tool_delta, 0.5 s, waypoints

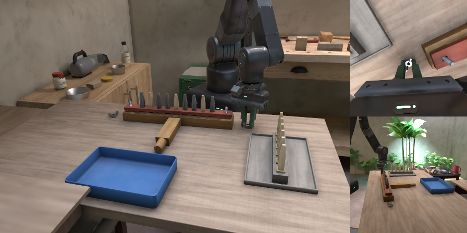R 229 455 915, 0 100 0, -80 0 61, 17. Base. Camera 469, -2 41 91, 100 4 0

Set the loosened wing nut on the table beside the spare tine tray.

R500500500500500500519 B500500500
